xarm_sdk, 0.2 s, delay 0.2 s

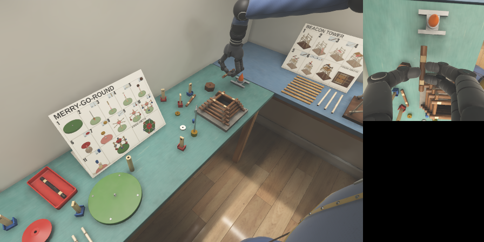R 897 -322 123, 1 0 -100, -97 -23 -1, 7, tips 0 -17 159, 15 12 160, -15 12 160. Base. Camera 206 468 783, 57 -39 -72, -55 -84 1
arm.set_servo_cartesian([897.0, -321.7, 123.4, -179.6, 0.0, -77.0])
arm.set_gripper_position(37)
arm.move_thumb(0.0, -17.3, 158.8)
arm.move_index(15.2, 12.0, 160.1)
arm.move_middle(-15.2, 11.9, 160.4)
base.move(0.0, 0.0, 0.0)

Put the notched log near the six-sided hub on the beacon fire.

arm.set_servo_cartesian([842.3, -238.5, 133.0, -180.1, 0.1, -76.7])
arm.set_gripper_position(0)
arm.move_thumb(0.0, -12.8, 156.0)
arm.move_index(15.2, 8.2, 158.3)
arm.move_middle(-15.2, 8.1, 158.6)
